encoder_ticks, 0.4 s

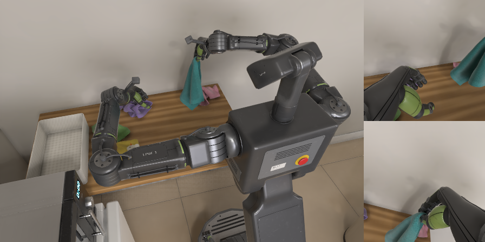R joints 105 2 -76 91 50 -101 100, 518 98 1240, 33 19 -92, 92 -28 27, 1, tips 11 38 125, 21 53 126, 4 54 127, -13 47 122, -28 49 110. L joints 61 91 -56 105 116 -49 18, 452 356 1109, 1 -60 -80, -100 1 -2, 47, tips 15 -16 124, 21 -78 125, 4 -77 125, -13 -78 122, -28 -80 109. Torso joints 467. Base. Camera -444 442 1863, 68 -19 -71, -29 -95 -3
3248,2070,1180,3081,2613,902,3185,1,11,38,125,21,53,126,4,54,127,-13,47,122,-28,49,110,2743,3080,1416,3245,3366,1487,2257,47,15,-16,124,21,-78,125,4,-77,125,-13,-78,122,-28,-80,109,467,0,0,2048

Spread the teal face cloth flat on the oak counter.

3304,2056,1123,3037,2684,898,3293,0,18,62,116,20,41,121,5,43,123,-13,47,122,-28,49,110,2729,3100,1401,3281,3365,1554,2312,47,15,-16,124,21,-78,125,4,-78,125,-12,-78,122,-28,-81,109,467,0,0,2048
